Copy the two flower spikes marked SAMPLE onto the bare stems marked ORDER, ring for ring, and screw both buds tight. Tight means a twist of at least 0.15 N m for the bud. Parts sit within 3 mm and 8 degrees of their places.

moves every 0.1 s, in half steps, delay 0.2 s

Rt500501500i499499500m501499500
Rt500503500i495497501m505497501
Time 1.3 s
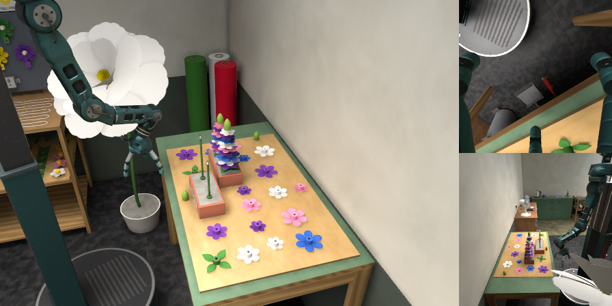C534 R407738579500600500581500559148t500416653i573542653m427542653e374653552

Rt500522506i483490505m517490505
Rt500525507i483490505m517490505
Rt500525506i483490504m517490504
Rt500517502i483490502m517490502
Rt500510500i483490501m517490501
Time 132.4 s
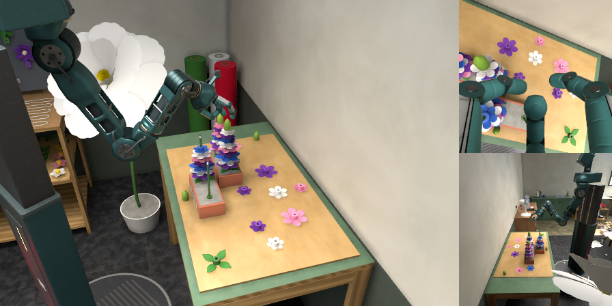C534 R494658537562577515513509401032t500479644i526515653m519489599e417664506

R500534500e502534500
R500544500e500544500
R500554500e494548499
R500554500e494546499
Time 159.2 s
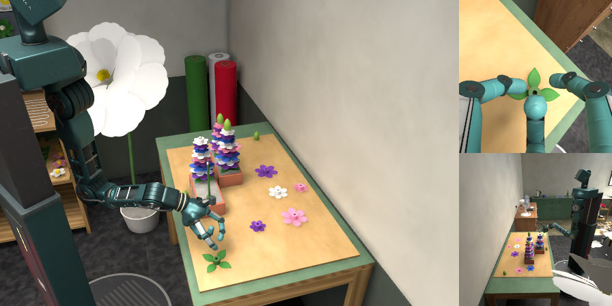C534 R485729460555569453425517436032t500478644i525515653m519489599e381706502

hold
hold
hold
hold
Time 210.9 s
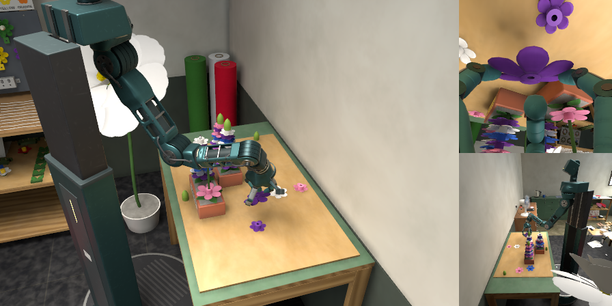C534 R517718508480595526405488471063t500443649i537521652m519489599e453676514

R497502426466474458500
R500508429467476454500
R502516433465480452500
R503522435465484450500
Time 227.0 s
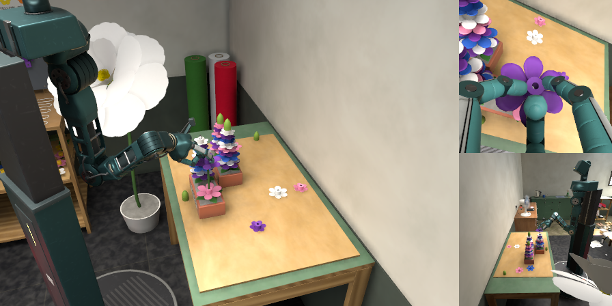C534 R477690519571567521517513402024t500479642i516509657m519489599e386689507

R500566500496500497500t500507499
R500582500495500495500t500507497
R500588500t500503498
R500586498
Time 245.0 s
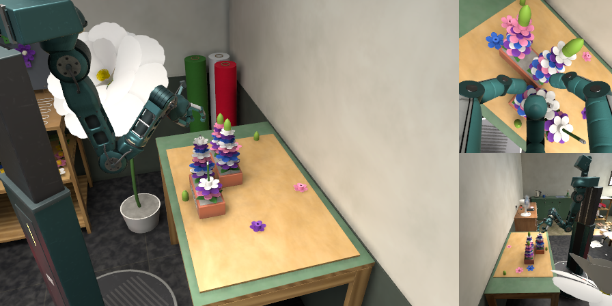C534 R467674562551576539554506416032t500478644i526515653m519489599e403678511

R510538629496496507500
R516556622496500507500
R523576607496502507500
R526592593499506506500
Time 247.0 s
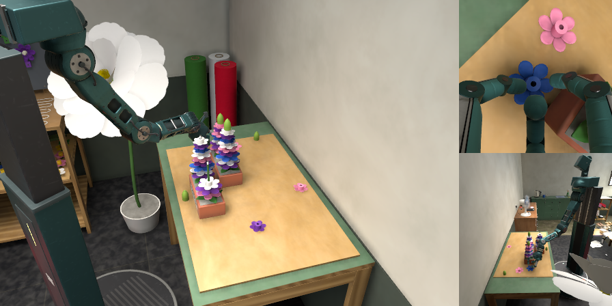C534 R477738615546585525548500412032t500478644i526515653m519489599e416668538

R500524500
hold
hold
hold
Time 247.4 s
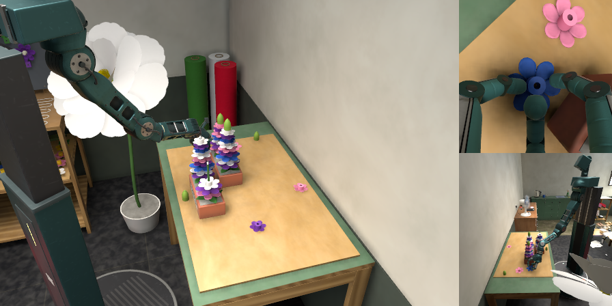C534 R477744615546585525548500412032t500478644i526515653m519489599e419666541

Rt500502500i496497501
hold
hold
Ri496498501
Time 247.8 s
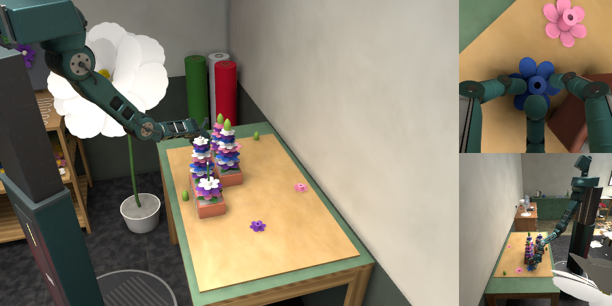C534 R477744615546585525548500412030t500479644i524514653m519489599e419666541

Ri496498501
Ri496498501
Ri496498501
Rt500501499i496498501
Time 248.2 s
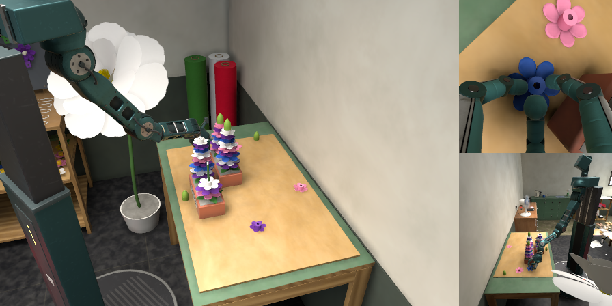C534 R477744615546585525548500412027t500480644i521512654m519489599e419666541

hold
Rt500500499i495497500
Rt500499499i494497499
hold
R500498502t500500499
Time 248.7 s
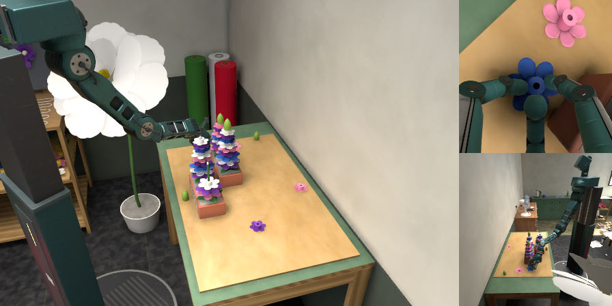C534 R477743615546585525548500412025t500480644i519511657m519489599e419666541

R500478508500498500500t500502498
R501454515502496500500
R502422519504496501500
R502398519504496501500
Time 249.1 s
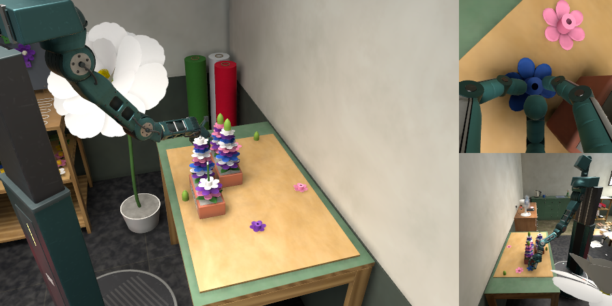C534 R477742616546585525548500412024t500478643i516509656m519489599e418666541

R501378513
R499372504
R497370493498504500500
R495370485496508499500
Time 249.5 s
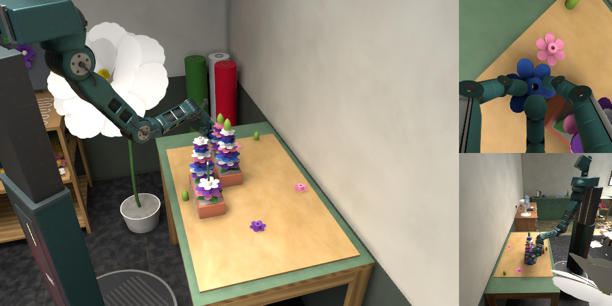C534 R477722619545584529551502414024t500479642i516509656m519489599e416668539

R493370476496512499500
R490372469498514498500
R487378456498516498500
R486386442498520500500
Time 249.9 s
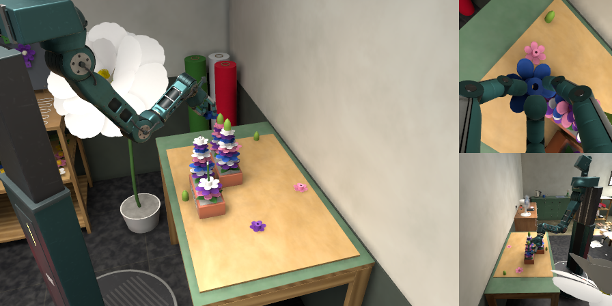C534 R476692615547585524545500411024t500479642i516509656m519489599e416668539

R488400422500524500500
R491416404500526500500
R497442387500524500500
R505466376500522500500
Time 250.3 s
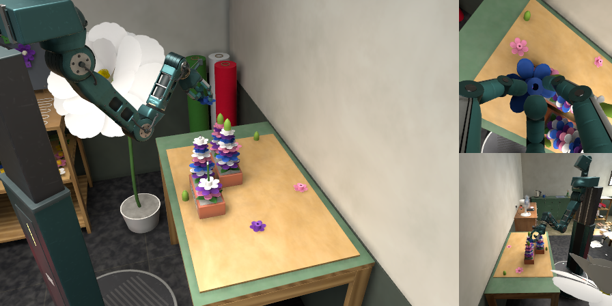C534 R474672604551584518534500406024t500479642i516509656m519489599e418667540

R512488372500518500500
R519500371498512500500
R523512370498506500500
R523520370498506500500
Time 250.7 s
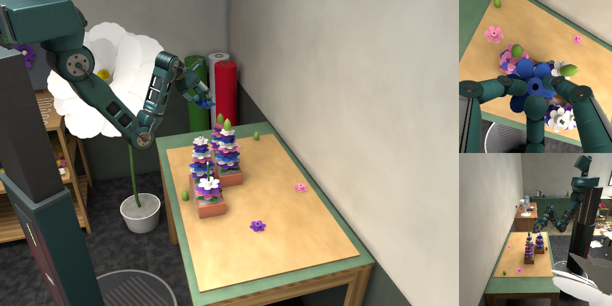C534 R474663576553584511518501402024t500479642i516509656m519489599e419670532

R517526371498508500500
R512528374498510498500
R504532374500514498500
R497538379500518498500
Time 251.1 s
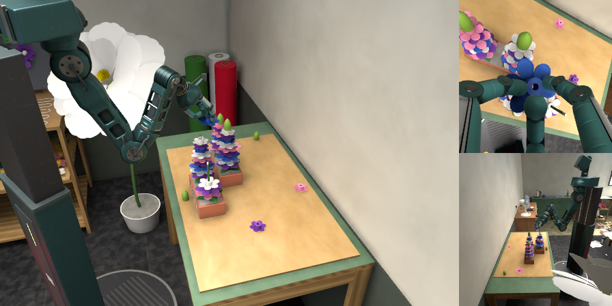C534 R478667552554584508514501401024t500479642i516509656m519489599e416674517

R489550394500520500500
R487560416500518500500
R488560449
R493550476498506498500
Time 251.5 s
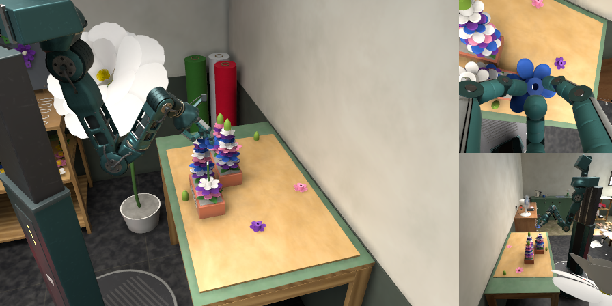C534 R477676525555583502501502400024t500479642i516509656m519489599e405678507

R497530493
hold
hold
hold
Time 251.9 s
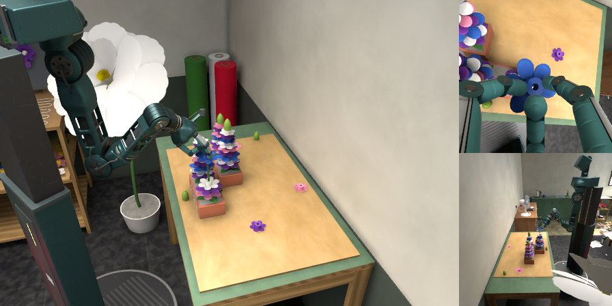C534 R476685519556583500497502400024t500479642i516509656m519489599e393680506

R504502499493500496500
R504506499487500495500
R504510501489500496500
R502510500
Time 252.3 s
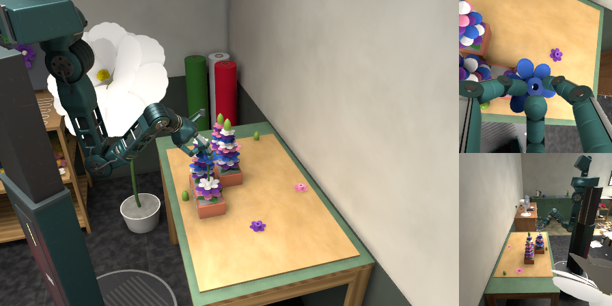C534 R477685519557582497497498400024t500479642i516509656m519489599e393680506

R500510500
R500508500
R500510500
R500512500
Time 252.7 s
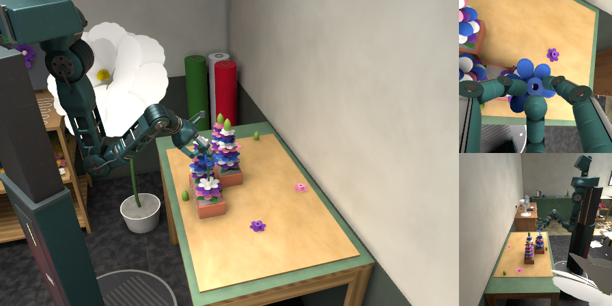C534 R477687519558581494497495400024t500479642i516509656m519489599e391680506

hold
hold
hold
R500504500
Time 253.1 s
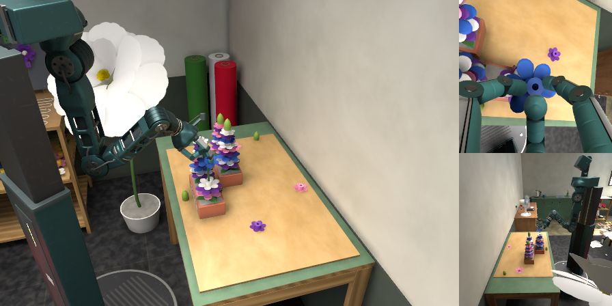C534 R477689519558581494497495400024t500479642i516509656m519489599e389680506

R500510498
R498526500
R498544500498500498500
R498566502495500495500t500503502
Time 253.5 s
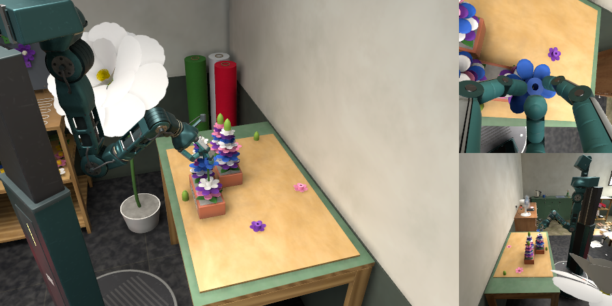C534 R477690519558581494497495400024t500479642i516509656m519489599e389680506

R500576502495500495500t500504501
R500568502496500497500t500506501
R500550500t500507499
R500528498t500507497
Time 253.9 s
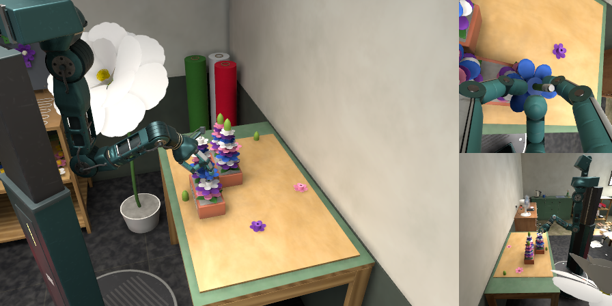C534 R477704519560579492497492400024t500480644i517510657m519489599e380680507

Rt500503498
hold
hold
Rt500492502i504502500
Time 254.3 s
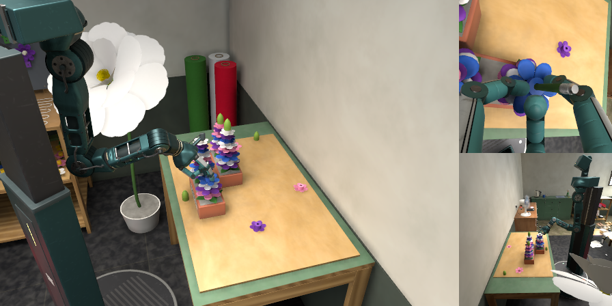C534 R477709520561579492497492400023t500482644i518510657m519489599e378679507

Rt500493501
Rt500494500
Ri504502499
Rt500502500i504502499
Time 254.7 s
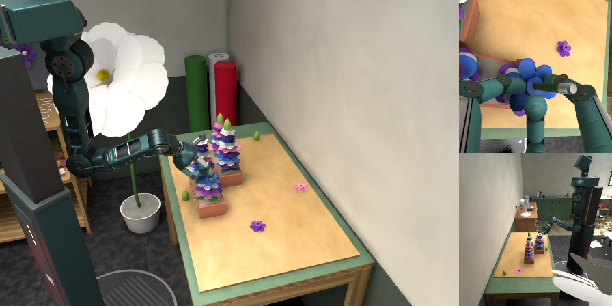C534 R477709519561579492497492400028t500477645i520511657m519489599e378679507

Rt500503500i504502499
Ri504502499
Ri504502499
hold
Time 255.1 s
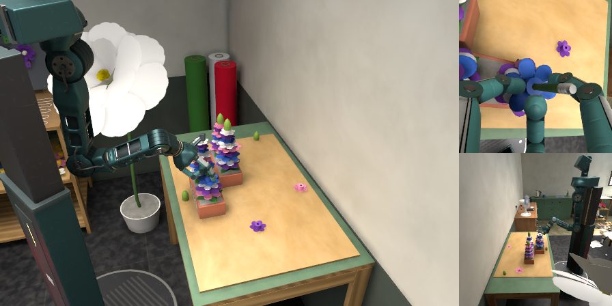C534 R477709519560579492497492400032t500477644i524514656m519489599e378679507

Ri501501499
Ri500500499
Ri499499498
R498496500
R489482492i499499499
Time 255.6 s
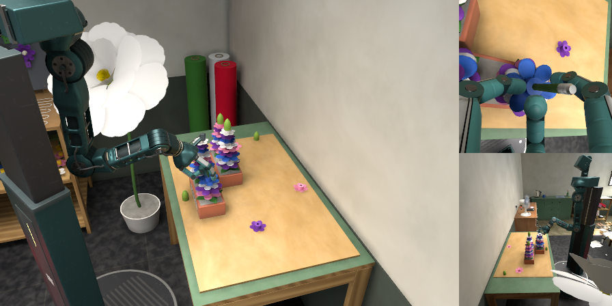C534 R477709519560579492497492400033t500478644i527515654m519489599e378679507

R479460485
R475430483
R480406490500498500500
R505394515
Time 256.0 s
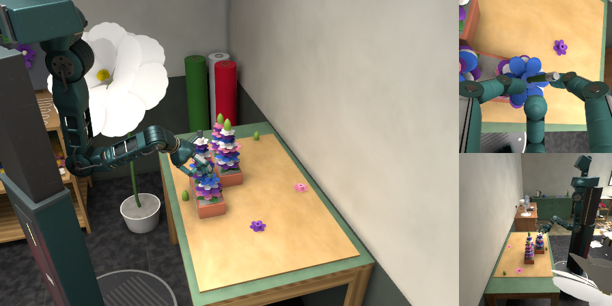C534 R474703517560579492497492400032t500478644i526515653m519489599e377679507

R532396543498498500500
R551408570500500498500
R555422589505504497500
R550436602509506496500
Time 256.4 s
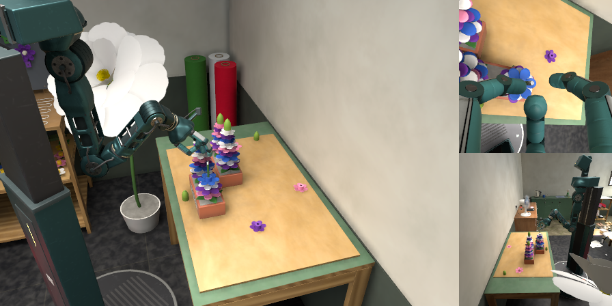C534 R476682522561579492498492400032t500478644i525515653m519489599e389680507

R542446611513504495500
R535460618513504495500
R530472623513504495500
R527490626511502494500
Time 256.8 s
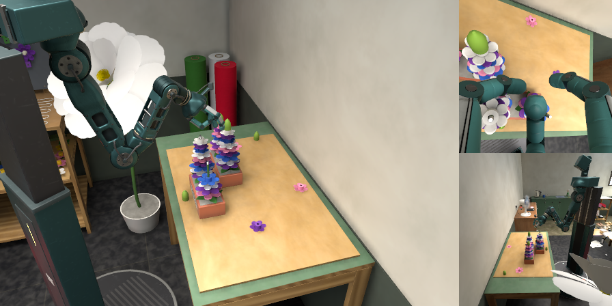C534 R485670540563578494495497400032t500478644i525515653m519489599e409677514

R525502628510498492500
R521512627510494492500
R517518626509494494500
R515530624509494494500
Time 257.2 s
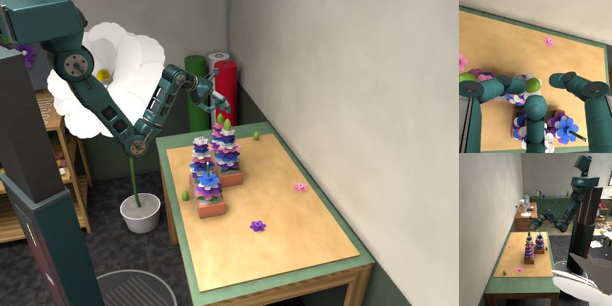C534 R492667570566575500493506400032t500478644i525515653m519489599e415673525

R516542622509496494500
R515558615509500496500
R514568609509502496500
R513576605507500495500
